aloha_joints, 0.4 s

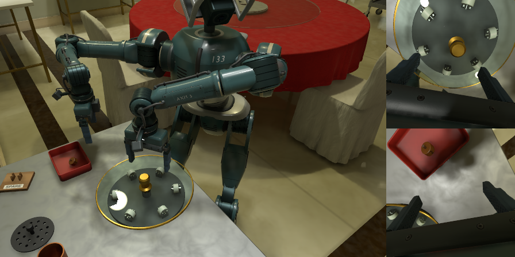R joints 99 77 -92 125 95 -94 110, 352 -320 867, 0 0 -100, -89 -46 0, 110. L joints 115 3 -113 82 119 -73 70, 448 -49 881, 0 -2 -100, 0 -100 2, 104. Torso joints 264. Base. Camera 1018 291 1491, -76 -27 -60, -33 94 0
[1.999, 0.044, -1.964, 1.436, 2.069, -1.279, 1.230, 0.95, 1.723, 1.351, -1.608, 2.181, 1.660, -1.644, 1.927, 1.00, 0.264, 0.000, 0.000, 0.000]

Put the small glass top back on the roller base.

[2.110, 0.182, -1.945, 1.705, 2.096, -1.263, 1.335, 1.00, 1.724, 1.350, -1.608, 2.180, 1.661, -1.645, 1.927, 1.00, 0.264, 0.000, 0.000, 0.000]
